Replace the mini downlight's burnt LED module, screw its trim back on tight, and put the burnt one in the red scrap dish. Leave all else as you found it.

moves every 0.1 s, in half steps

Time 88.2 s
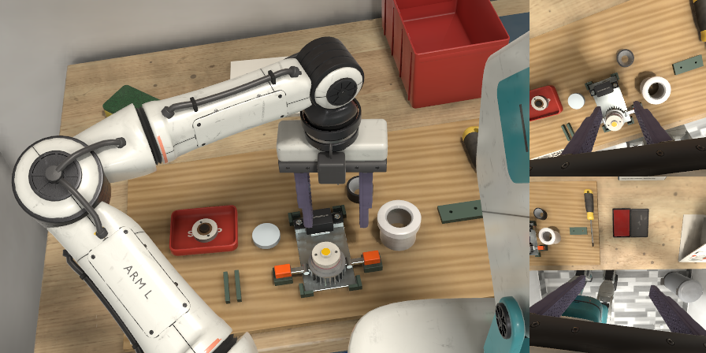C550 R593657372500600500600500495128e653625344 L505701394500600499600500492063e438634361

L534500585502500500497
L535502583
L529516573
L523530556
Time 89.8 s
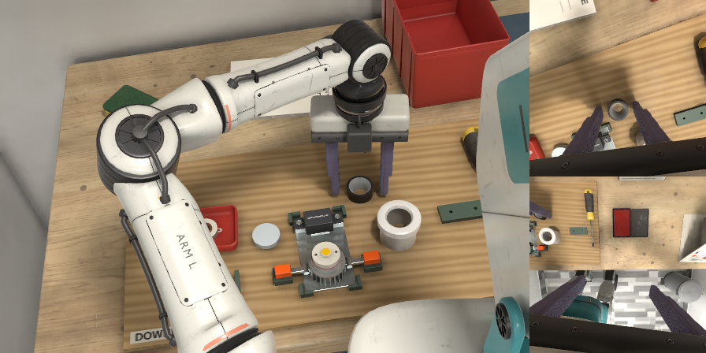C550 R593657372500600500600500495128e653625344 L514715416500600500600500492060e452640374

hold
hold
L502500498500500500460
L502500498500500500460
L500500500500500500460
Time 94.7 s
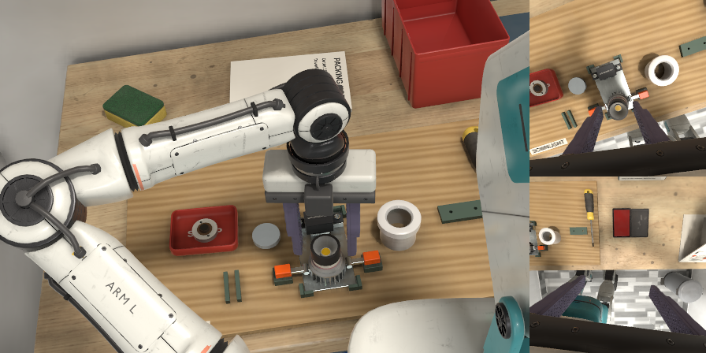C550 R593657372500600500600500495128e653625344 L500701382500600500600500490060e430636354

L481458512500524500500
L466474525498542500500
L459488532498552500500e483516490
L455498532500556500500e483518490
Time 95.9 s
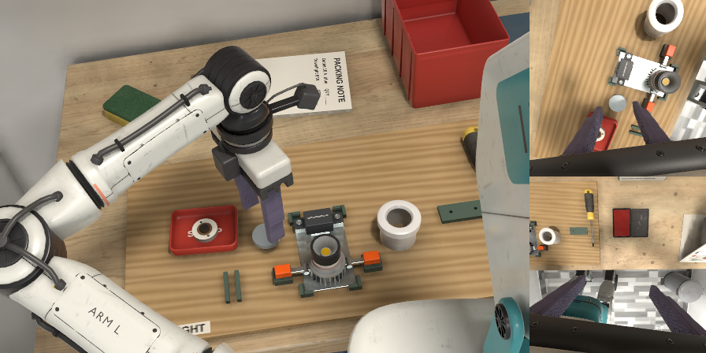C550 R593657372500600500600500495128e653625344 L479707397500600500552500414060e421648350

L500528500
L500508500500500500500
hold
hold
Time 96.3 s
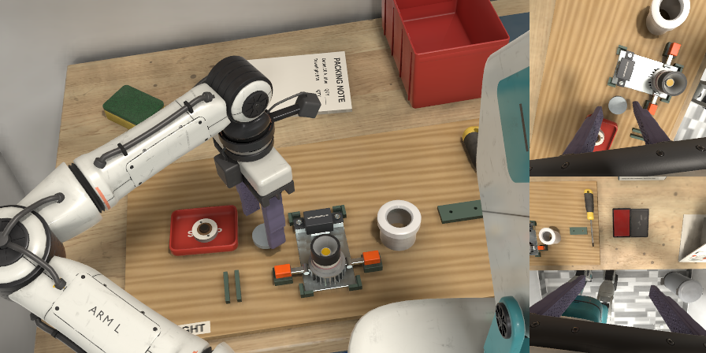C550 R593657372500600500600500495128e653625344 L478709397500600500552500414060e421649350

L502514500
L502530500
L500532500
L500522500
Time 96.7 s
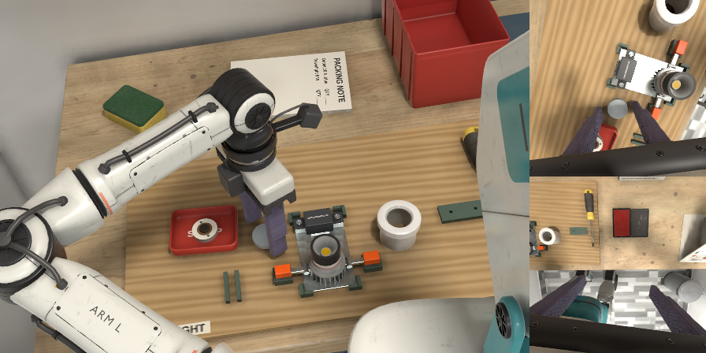C550 R593657372500600500600500495128e653625344 L479715397500600499552500414060e420650350

L500512500
hold
hold
L500498500500500500460
L500498500500500500460
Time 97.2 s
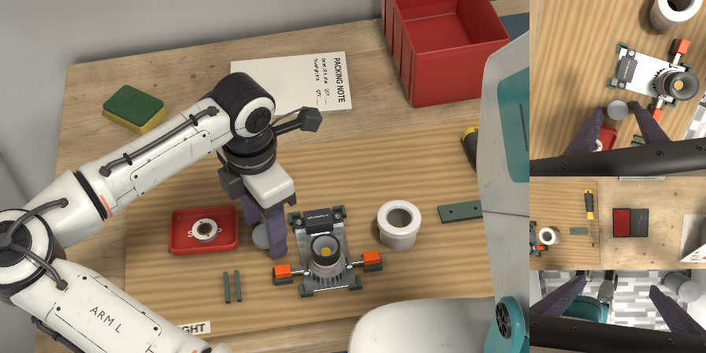C550 R593657372500600500600500495128e653625344 L479715397500600500552500414060e420651350

L500500500500500500460
hold
L500500500500500500460
L500500500500500500490
L500500500500500500490
L500500500500500500490
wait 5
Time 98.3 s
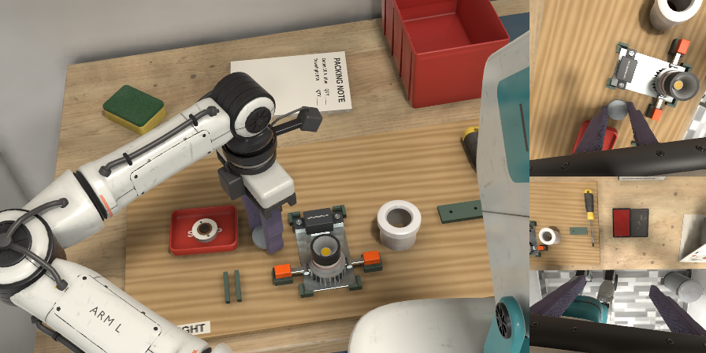C550 R593657372500600500600500495128e653625344 L479715397500600500552500414039e420651350

L500476500
L500450500
L500436500
L502434500
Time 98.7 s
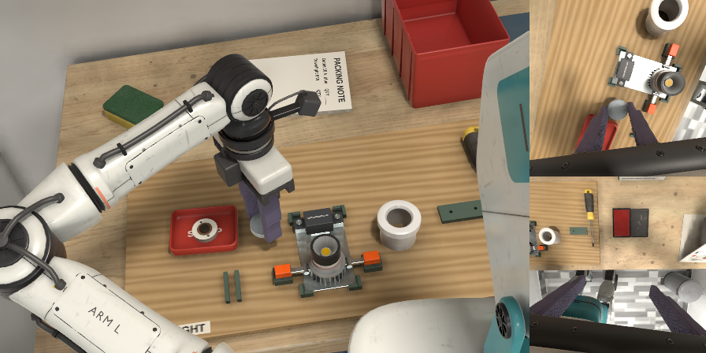C550 R593657372500600500600500495128e653625344 L479707397500600500552500414039e421648350

L511436493e512470501
L522442484e514468501
L545464466e517472508
L567486452e523474516
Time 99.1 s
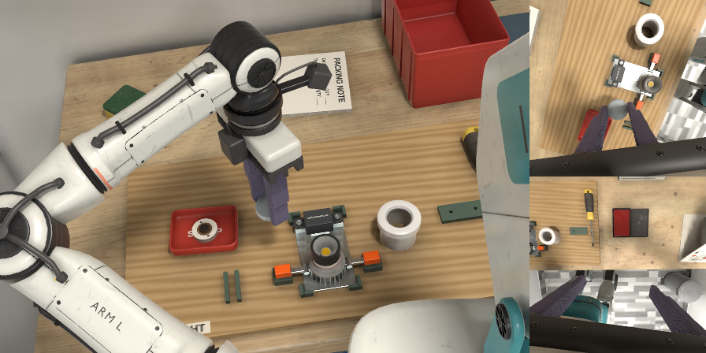C550 R593657372500600500600500495128e653625344 L484695393500600500552500415039e424642351

L575498447e526474518
L573502448
L552514463
L530522479
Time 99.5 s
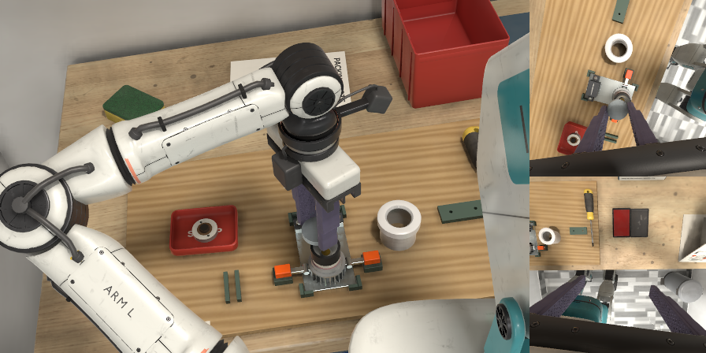C550 R593657372500600500600500495128e653625344 L498696383499600500552501414039e430637355

L513518491
hold
hold
hold
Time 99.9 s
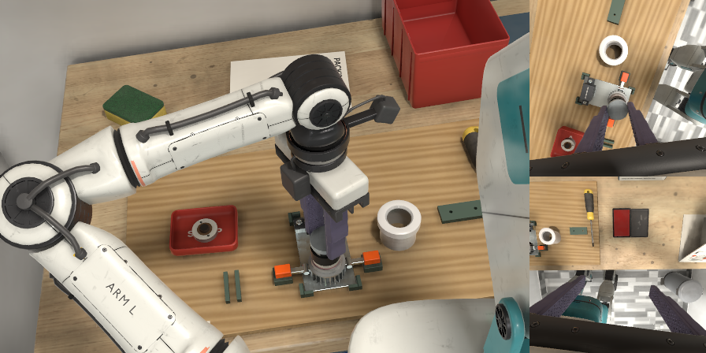C550 R593657372500600500600500495128e653625344 L500698382500600500552500414039e430638356

L500506500
L500512500
L498514500
L498512500
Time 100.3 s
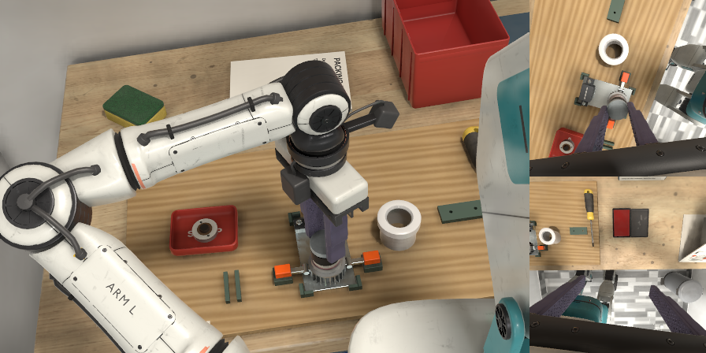C550 R593657372500600500600500495128e653625344 L500700382500600500552500414039e430639356

hold
L500502500
hold
hold
L500502500500500500521
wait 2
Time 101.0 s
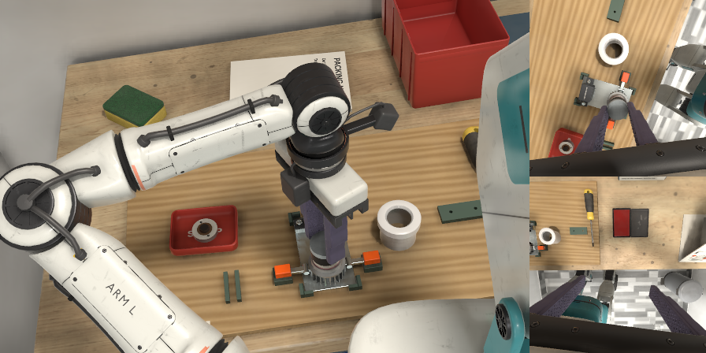C550 R593657372500600500600500495128e653625344 L500701382500600500552500414041e430639356

hold
hold
hold
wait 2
L506476503500494500500
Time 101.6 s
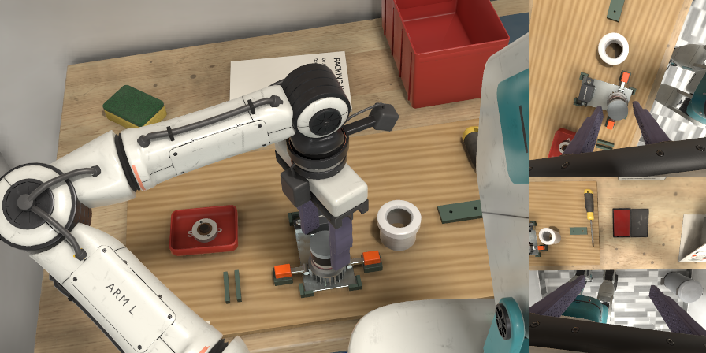C550 R593657372500600500600500495128e653625344 L500700382500600499552500415060e430639356

L513454507500482500520
L533464515500456500500e533464511
L548486524500432500500e546460520
L556498529500422500500e554464525
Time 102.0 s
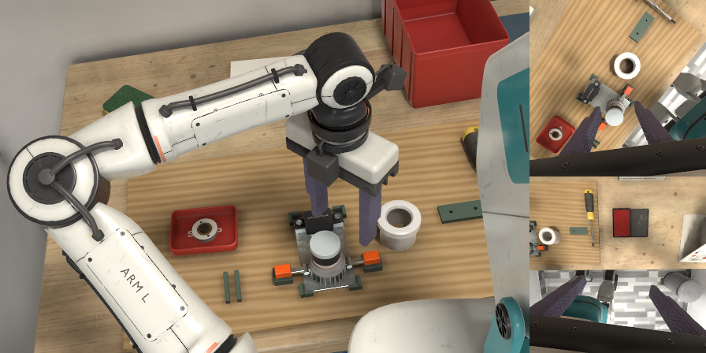C550 R593657372500600500600500495128e653625344 L508694386500600500581500441077e436632358

L558500529500418500500e556468525
L558500527502418500500e558470521
L558502527502418500500e559472517
L556508527500422500500e557476517
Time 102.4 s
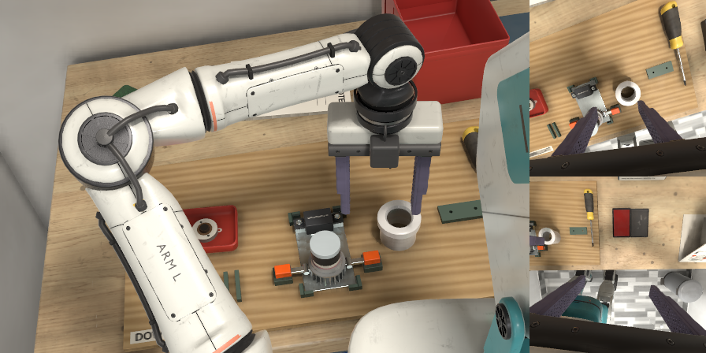C550 R593657372500600500600500495128e653625344 L521694392499600500600501499080e450625363

L548518524500430498500e551484515
L531534515502456498500
L512542505502484498500
L502530502500496498500
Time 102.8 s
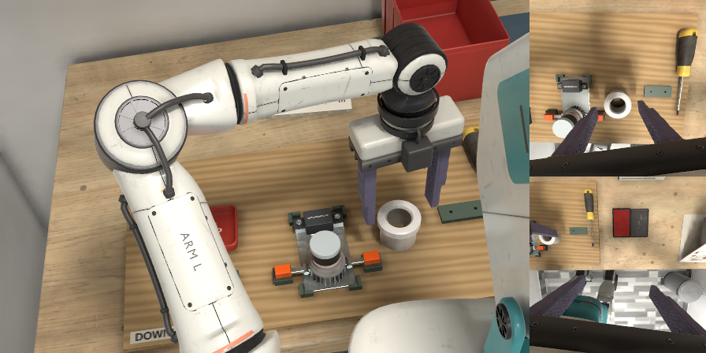C550 R593657372500600500600500495128e653625344 L526701395500600500597500526080e457624367

hold
hold
hold
L500522500
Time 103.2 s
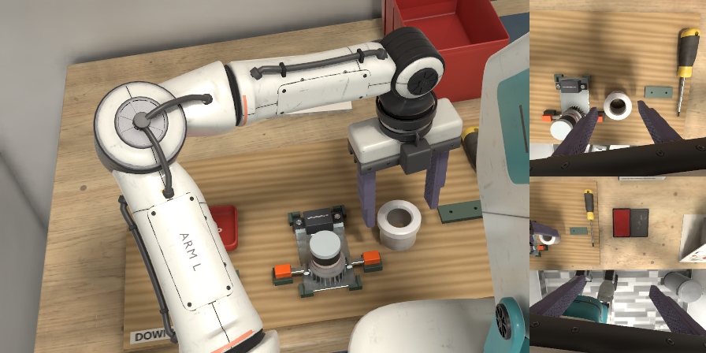C550 R593657372500600500600500495128e653625344 L526702395500600500596500526080e457625367

L500544500
L500548500
L500538500
L500520500
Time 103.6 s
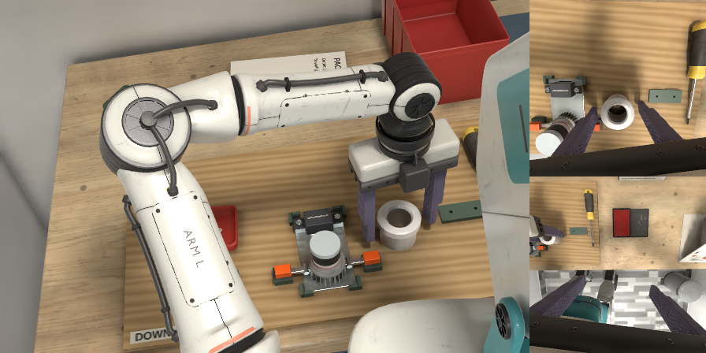C550 R593657372500600500600500495128e653625344 L526712395500600499596500526080e457628370

L500506500
hold
L500500500500500500460
L500500500500500500460
L500500500500500500460
L500500500500500500460
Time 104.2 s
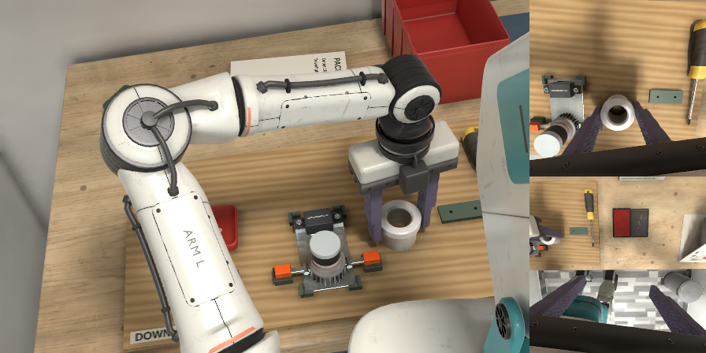C550 R593657372500600500600500495128e653625344 L526712395500600500596500526059e457629370

L500500500500500500490
L500500500500500500490
L500500500500500500490
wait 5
L500474500e503484490
L500448500
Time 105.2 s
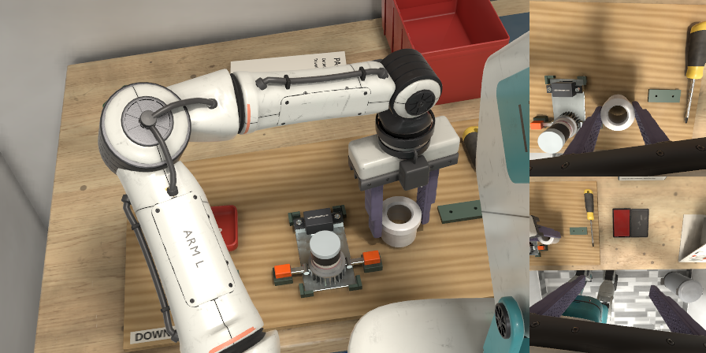C550 R593657372500600500600500495128e653625344 L526708395500600500596500526059e457628369

L500432500
L500428500
L496428498500492500500
L489436493500480502500
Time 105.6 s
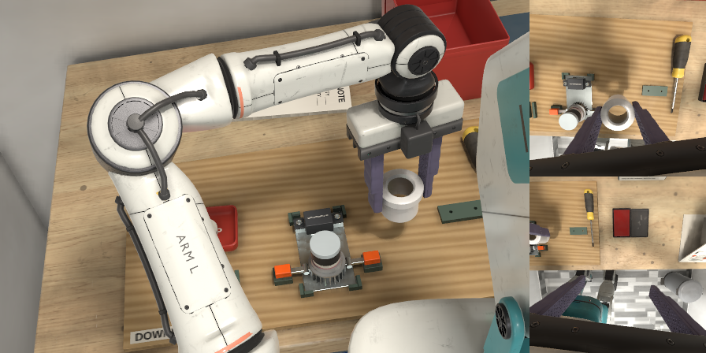C550 R593657372500600500600500495128e653625344 L526693394500600500595500531059e457623365

L475458488500454502500e487472469
L463484483500430500500e475472462
L458498480500416500500e467478461
L456500478500414500500e468482459
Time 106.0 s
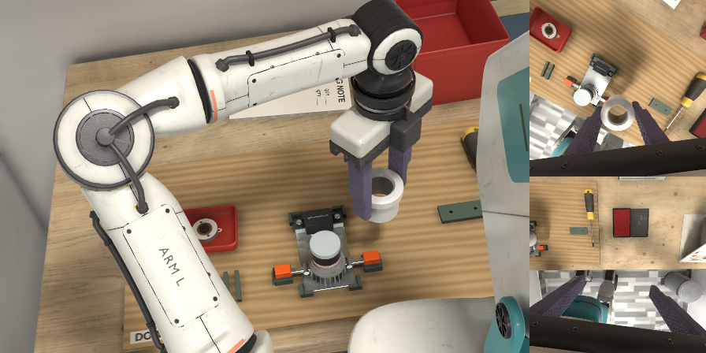C550 R593657372500600500600500495128e653625344 L518689391500600500566500575059e452617357

L458500478500414500500e470484457
L458498478500412500500e470488459
L456498478498412500500e463502470
L456500478498414502500e463504468
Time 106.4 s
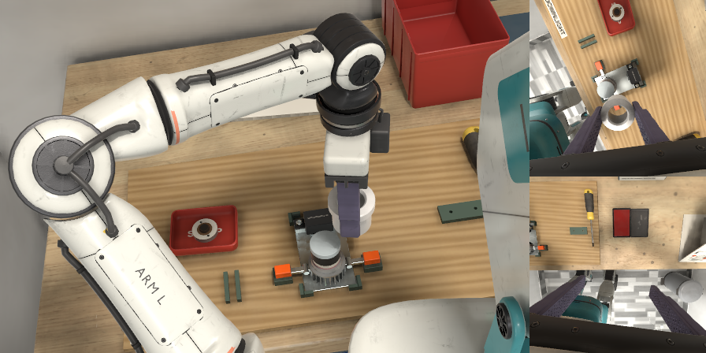C550 R593657372500600500600500495128e653625344 L508689386501600500506500600059e444616349

L456500478500416502500e471498461
L460502478500420502500e478488454
L471512485500442500500e502468452
L483522492500466500500e524456454
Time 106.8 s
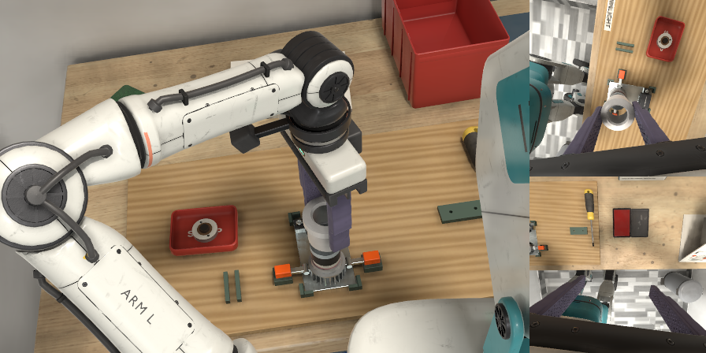C550 R593657372500600500600500495128e653625344 L500691382501600500456500590059e440612339

L492516497500484502500e523470472
hold
hold
L500498500500500500500
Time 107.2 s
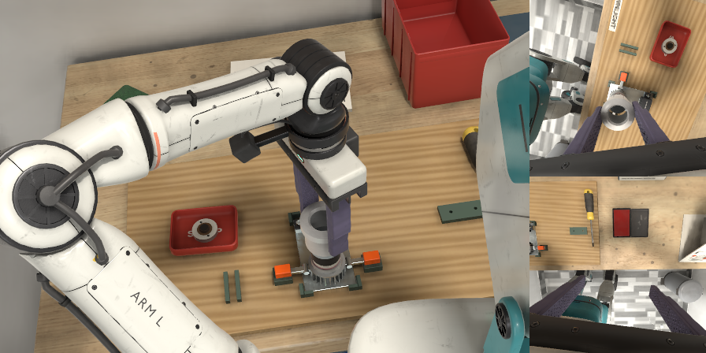C550 R593657372500600500600500495128e653625344 L500692382500600500452500588059e443609336

L500500500
L500510502
L500520502
L500524500e506498503
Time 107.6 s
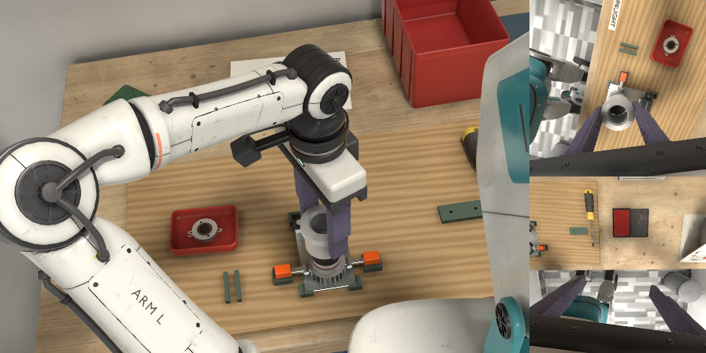C550 R593657372500600500600500495128e653625344 L500695382500600500452500588059e443609337

L500528498e508494501
L500530500e510494503
L500532500e510496505
L500528500e508498505
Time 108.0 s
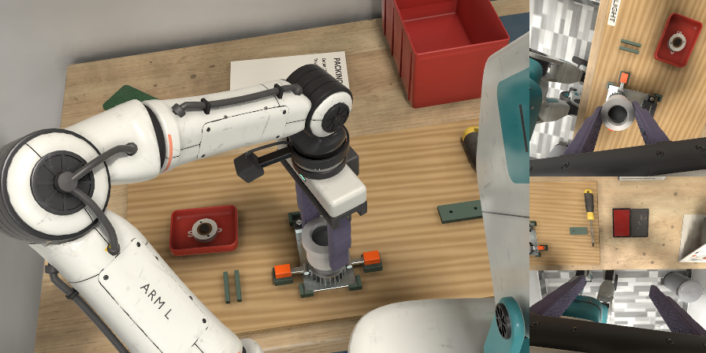C550 R593657372500600500600500495128e653625344 L500702382500600499452500588059e445608337

L502520500e506498503
L500510500e502498500
hold
hold
hold
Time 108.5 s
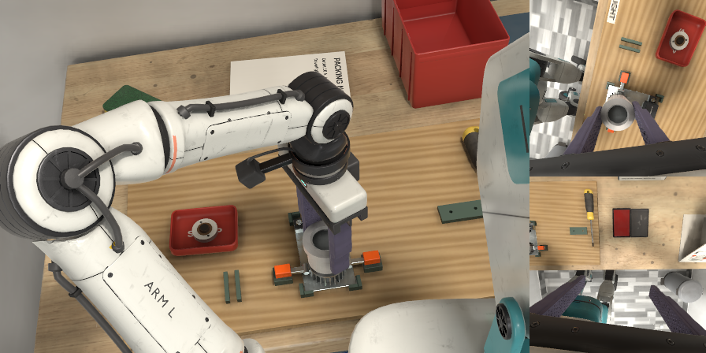C550 R593657372500600500600500495128e653625344 L500703382500600500452500588059e446608338

L500504498500544500500e461542529
L500504498500590500500e429584556
L500504500498606498500e437590556
L500504500498606498500
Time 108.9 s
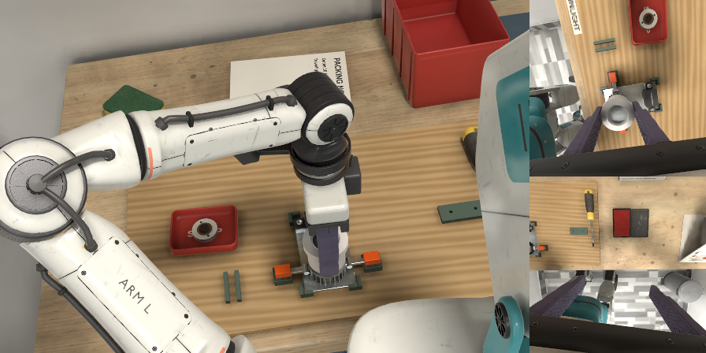C550 R593657372500600500600500495128e653625344 L500703382500600500503500600059e436620346

L500504500500608498500
L500504500498608500500
L500504500498608500500e491526515
L498504500498608500500
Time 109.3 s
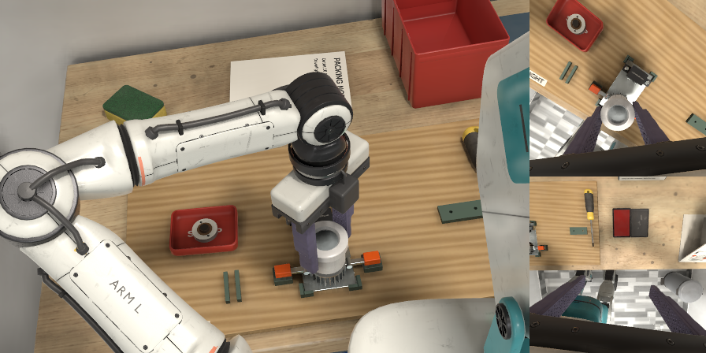C550 R593657372500600500600500495128e653625344 L500704382500600500574500567059e432628350

L498504500498608500500
L498504500498608500500e493520509
L500504500500608500500
L500504500500608500500
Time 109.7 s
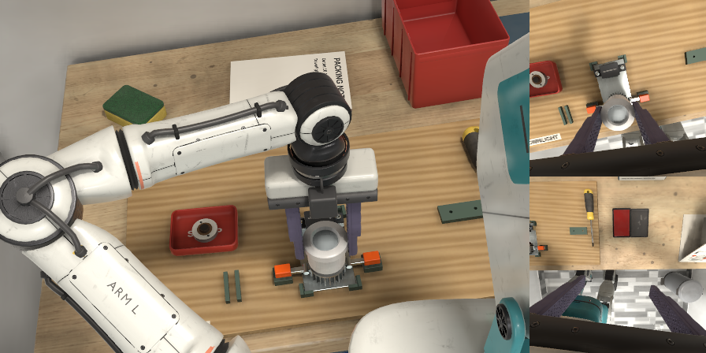C550 R593657372500600500600500495128e653625344 L500704382500600500600500492059e431633352

L498504500498608500500e495520512
L498504500500606500500
L498504500500606500500
L498504500500608500500e497518508
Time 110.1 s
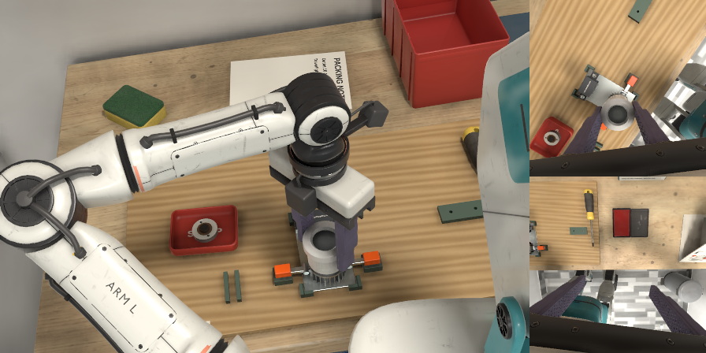C550 R593657372500600500600500495128e653625344 L500704382500600500563500423059e430637355

L500504500500608500500
L500504500500608500500
L498504500500608500500e497516506
L498504500500608500500
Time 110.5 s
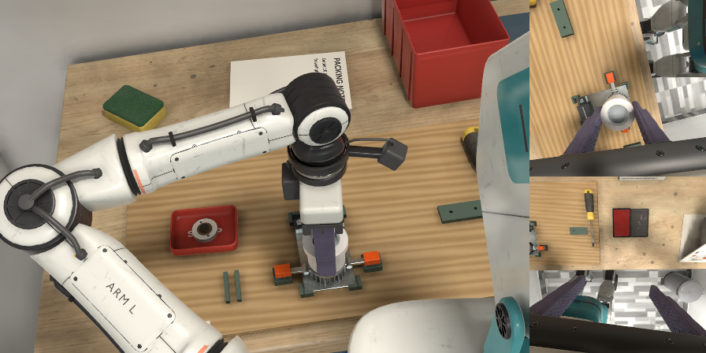C550 R593657372500600500600500495128e653625344 L500704382500600500487500401059e429641356

L498504500500608500500e500508504
L500504500500608500500
L500504500500608500500e498510504
L500504500500608500500
